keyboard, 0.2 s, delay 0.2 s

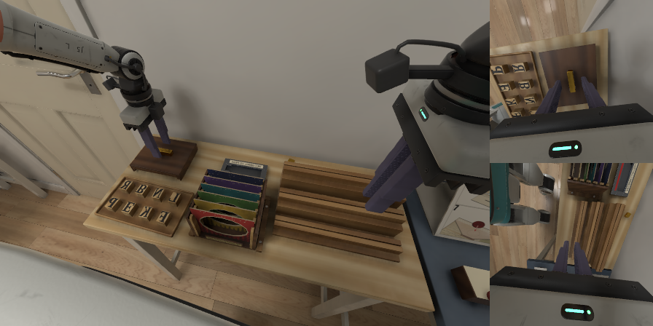R 200 274 164, 0 100 0, 22 0 97, 14. L -263 457 460, 0 100 0, 23 0 97, 51. Base. Camera 521, 0 76 65, 100 0 0

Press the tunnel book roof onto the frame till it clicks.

L> f4
